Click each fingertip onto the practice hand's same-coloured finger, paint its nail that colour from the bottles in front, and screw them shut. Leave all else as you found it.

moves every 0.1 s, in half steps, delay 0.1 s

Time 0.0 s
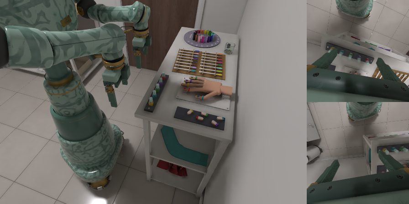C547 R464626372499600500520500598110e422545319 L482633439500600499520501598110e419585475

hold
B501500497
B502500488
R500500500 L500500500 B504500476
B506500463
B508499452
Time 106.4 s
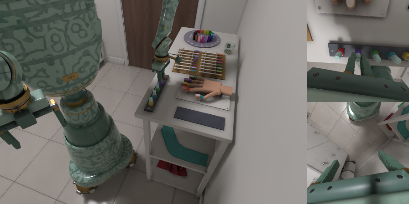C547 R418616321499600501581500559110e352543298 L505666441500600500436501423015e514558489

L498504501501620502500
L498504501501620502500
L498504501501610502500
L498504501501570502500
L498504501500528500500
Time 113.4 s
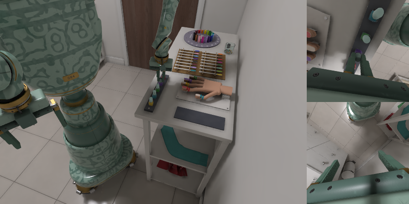C547 R418616321499600501581500559110e352543298 L505667441500600500402500518025e514559490

L498500501
L498496501
L498480501
L499462494500502500503
L490462471500508500500
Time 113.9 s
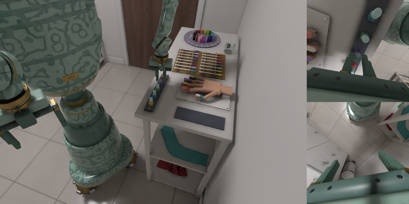C547 R418616321499600501581500559110e352543298 L505664441500600500402500519027e514555490

L480472447500516500500
L479486441500518500500
L482496451500514500500
L489500470
hold
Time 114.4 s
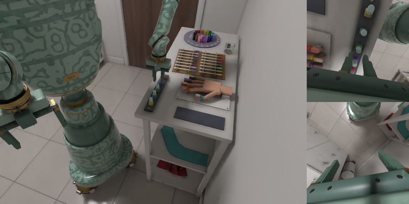C547 R418616321499600501581500559110e352543298 L501660430500600500405500531028e514564488

hold
hold
hold
hold
L499502503
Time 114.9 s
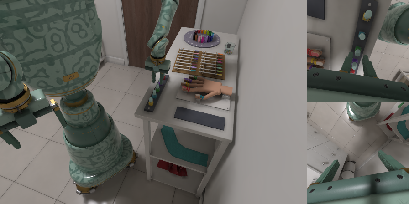C547 R418616321499600501581500559110e352543298 L501660429500600500405500531028e514565488

hold
hold
hold
L500512500
L501526502
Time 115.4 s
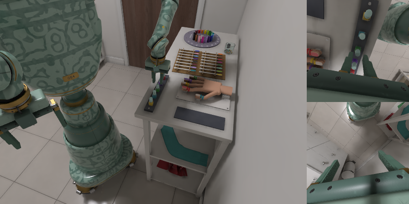C547 R418616321499600501581500559110e352543298 L501660429500600500405500531028e514565488

L499534503
L498532501500502500500
L498520501
L500506500500500500479
hold
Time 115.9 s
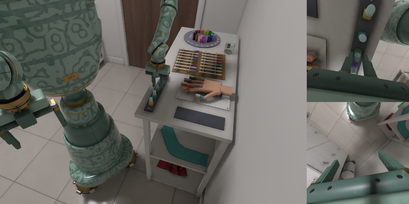C547 R418616321499600501581500559110e352543298 L501667429500600500405500532025e513570487

hold
hold
L500498500500492500500
L500498500500452500500
L500498500499410498500
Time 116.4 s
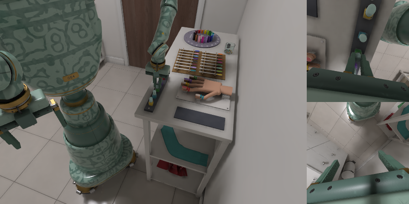C547 R418616321499600501581500559110e352543298 L500667429500600501403499526015e513570487

L500498500499386498500
L500498500499380498500
L503498501500380500500
L501500502500382500500
L501500502501382497500
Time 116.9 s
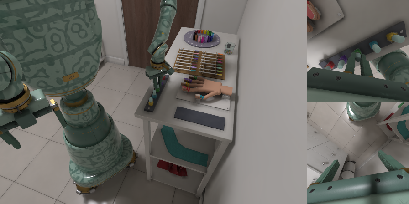C547 R418616321499600501581500559110e351543298 L500667429499600500427499432015e512570488

L501500502501380497500
L502500504502380499500
L502500504500380500500
L500500504502382499500
L500500504502382499500
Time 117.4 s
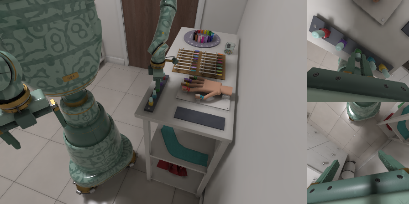C547 R418616321499600501581500559110e352543298 L501667429500600499525499403015e512571488

L500500504503382501500
L500500504501380502500
L498500505501380502500
L498500505500380500500
L498500505503382501500
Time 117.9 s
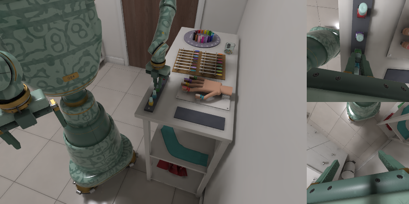C547 R418616321499600501581500559110e352543298 L501667429500600499597500476015e511572489

L497500504501382502500
L497500504501382502500
L497500504501380502500
L496500502501380502500
L496500502500380500500e492510506
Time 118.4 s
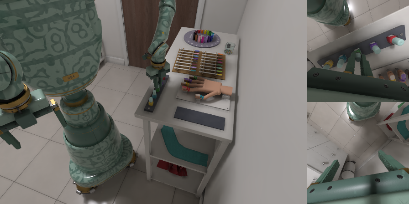C547 R418616321499600501581500559110e352543298 L501666429500600500568500573015e510573490

L496500502500382500500
L496498502498382501500
L496498502498382501500
L498500501498388501500
L497500499500428500500
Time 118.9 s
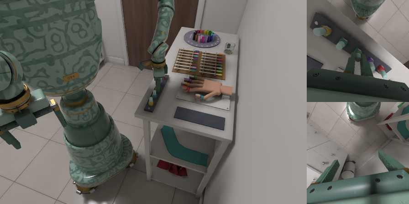C547 R418616321499600501581500559110e352543298 L501666429500600500469500595015e509574491

L498500501500472500510
L498498501500496500509
L500498500
hold
L500500500
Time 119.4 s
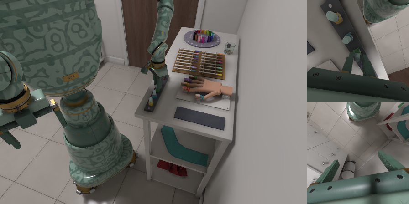C547 R418616321499600501581500559110e352543298 L501666429500600500449500586024e508575492

hold
hold
L500500500500548500500
L500500500500596500500
L500498500501618502500
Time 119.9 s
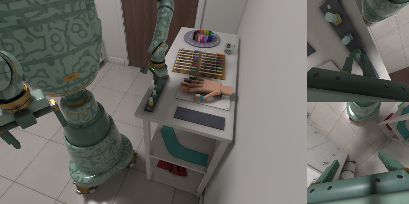C547 R418616321499600501581500559110e352543298 L501666429500600500469500595024e509574491

L499498498501620502500
L499498498500620500500
L500500500500622500500
L502500499500622500500
L500500500500620500500
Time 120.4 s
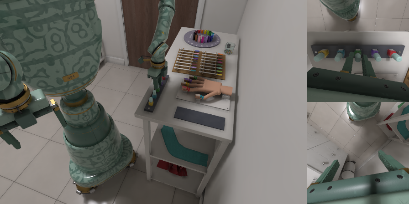C547 R418616321499600501581500559110e352543298 L501666429500600500570500572024e510573490

L500498500500620500500
L500498500500620500500
L500500500502622499500
L499500503502622499500
L500500500500620500500
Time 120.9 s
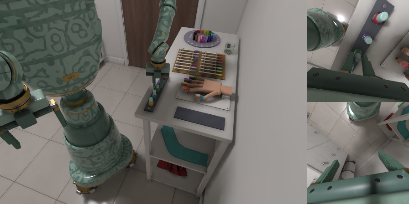C547 R418616321499600501581500559110e352543298 L501666429500600500596500471024e511572489

L500498500500620500500
L500498500500620500500
L498500501500622500500
L500500500500620500500
L500500500500620500500
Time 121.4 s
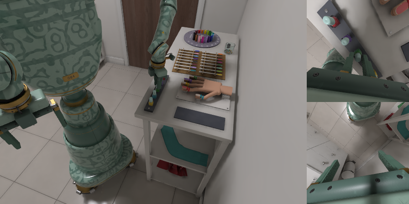C547 R418616321499600501581500559110e352543298 L501666429500600500519500402024e512571488

L500498500500620500500
L498500501502614499500
L500498500500574500500
L498500501500528500483
L500500500500504500500
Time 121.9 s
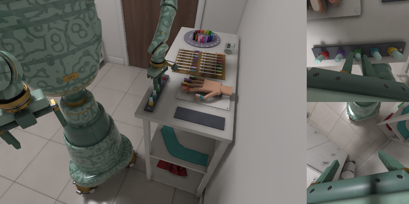C547 R418616321499600501581500559110e352543298 L501666429500600500438500422024e513570487

hold
hold
L500500500500492500500
L500498500500452500500
L500498500500406500500
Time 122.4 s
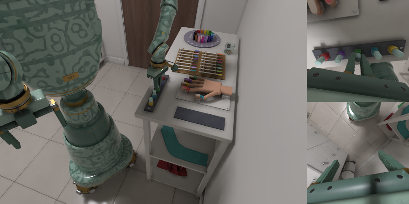C547 R418616321499600501581500559110e352543298 L501666429500600500442500419015e513570487

L500498500500384500500
L500500500499380498500
L500500500499380498500
L500498500499380498500e493506508
L500498500500378500500
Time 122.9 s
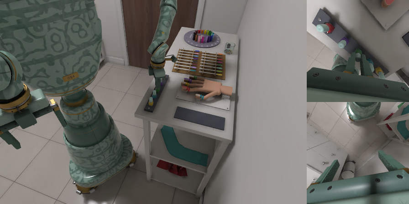C547 R418616321499600501581500559110e352543298 L501666429500600500540500409015e512571488

L500500500500378500500
L500500500500380500500
L501500502499380498500
L501498502499380498500
L501498502500378500500
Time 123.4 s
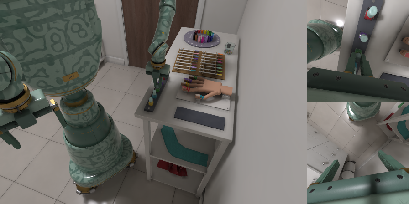C547 R418616321499600501581500559110e352543298 L501666429500600500600500493015e511572489

L500498500500378500500
L500500500500380500500
L498498501500380500500
L501498502500380500500
L499498503500380500500
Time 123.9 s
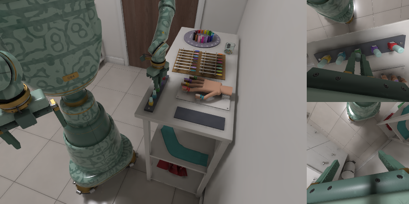C547 R418616321499600501581500559110e352543298 L501666429500600500552500585015e510573490

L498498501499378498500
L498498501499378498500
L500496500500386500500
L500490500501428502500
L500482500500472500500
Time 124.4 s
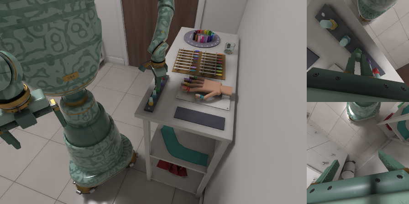C547 R418616321499600501581500559110e352543298 L501665429500600500453500588015e509573491

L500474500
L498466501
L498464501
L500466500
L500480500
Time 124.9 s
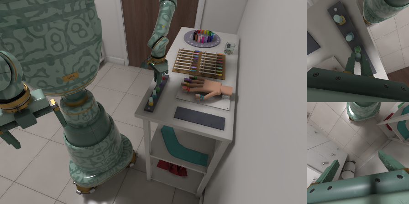C547 R418616321499600501581500559110e352543298 L501658429500600500449500586015e512565490

L500492500
hold
L503498501
L514492506
L532488515
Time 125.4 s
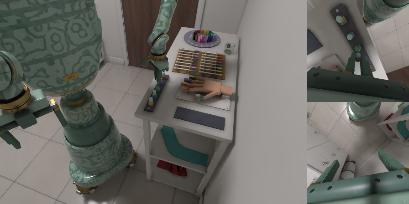C547 R418616321499600501581500559110e352543298 L501656429500600500449500586015e513562490

L559492529
L581498540
L593500543
L596500544
L596500544
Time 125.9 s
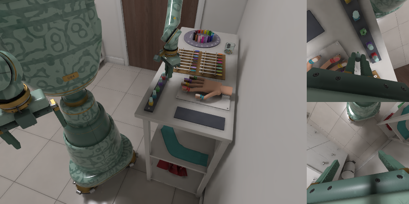C547 R418616321499600501581500559110e352543298 L519655438500600500449500586015e517544486

L595500546
L594500545
L589500545
L573500535
L554500527
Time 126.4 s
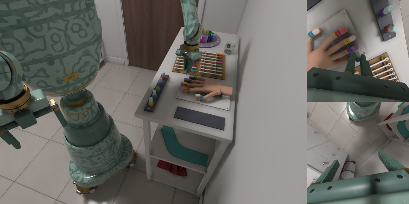C547 R418616321499600501581500559110e351543298 L544655449500600499448500586015e516544486

L530500514
hold
hold
hold
hold
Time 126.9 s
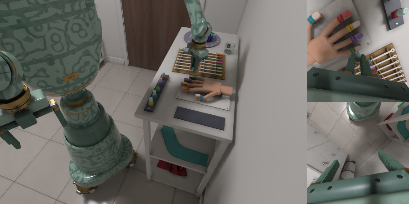C547 R418616321499600501581500559110e352543298 L549655451500600500449500586015e516545486

L504510498
L506520495
L506522495
L503516496
L499508498502500499500
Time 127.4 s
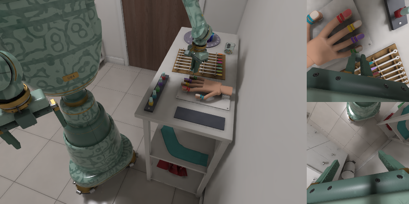C547 R418616321499600501581500559110e352543298 L550659450500600500449500586015e515552488

hold
L490504503
L480504505
L473504509
L470504508
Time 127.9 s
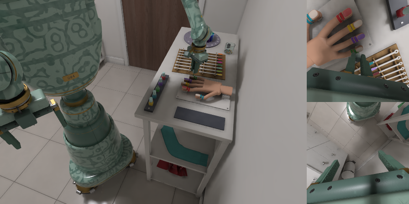C547 R418616321499600501581500559110e352543298 L549659451502600500449501586015e516549487

L477506503
L486506498
L489506496
L491506496
L497506495
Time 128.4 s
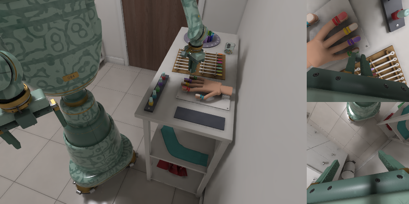C547 R418616321499600501581500559110e352543298 L546659451502600501449500586015e516548487

L504506494
L510506493
L515506490
L520506490
L520506490
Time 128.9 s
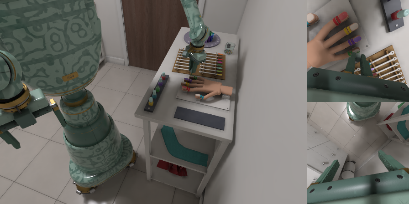C547 R418615321499600501581500559110e352543298 L548658451499600502449498586015e515552488

L514506488
L504506489
L490506494
L481506498
L475506504496500502500
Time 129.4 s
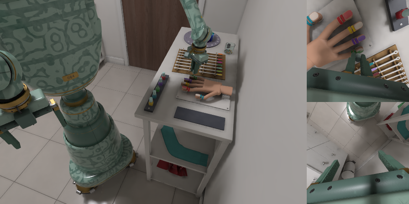C547 R418615321499600500581500559110e352543298 L549659449501600501449500586015e516552488

L471506505
L478504509
hold
L498494505
L505484506e504480491
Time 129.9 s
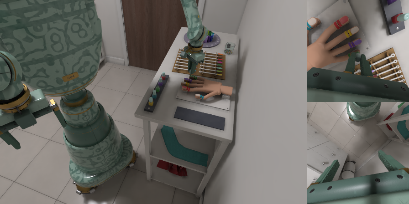C547 R418616321499600501581500559110e352543298 L546659450501600499449501586015e516548487

L516480505e504480491
L522482504e504490494
L518488504
hold
hold
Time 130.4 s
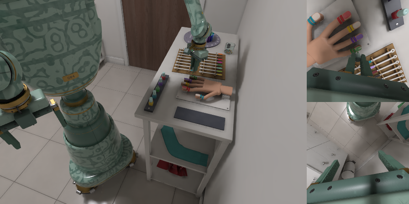C547 R418615321499600501581500559110e352543298 L549655451500600500449500586015e517545486

hold
L496510500
L491520500
L492522502
L497516499
